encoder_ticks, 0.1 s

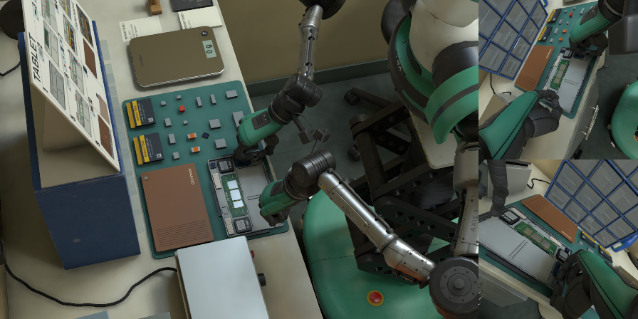R joints 39 35 -69 122 7 -84 69, 405 -34 8, 0 0 -100, 100 7 0, 1, tips 18 34 106, 19 56 108, 6 44 64, -10 41 57, -22 41 52. L joints 54 66 -64 131 57 -75 35, 366 169 73, -29 15 -94, -83 45 33, 0, tips 32 -78 94, 29 -110 121, 5 -41 64, -10 -38 59, -22 -37 55. Torso joints 228. Base. Camera 604 914 1370, -10 -57 -82, -99 15 1
2492,2445,1264,3431,2125,1087,2834,1,18,34,106,19,56,108,6,44,64,-10,41,57,-22,41,52,2668,2794,1315,3544,2701,1194,2448,0,32,-78,94,29,-110,121,5,-41,64,-10,-38,59,-22,-37,55,228,0,0,2048

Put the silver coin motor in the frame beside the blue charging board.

2492,2444,1264,3431,2125,1087,2834,3,18,33,106,19,58,108,6,44,65,-11,42,57,-21,41,52,2668,2794,1315,3544,2701,1194,2448,0,32,-78,94,29,-110,121,5,-41,64,-10,-37,59,-21,-37,55,228,0,0,2048
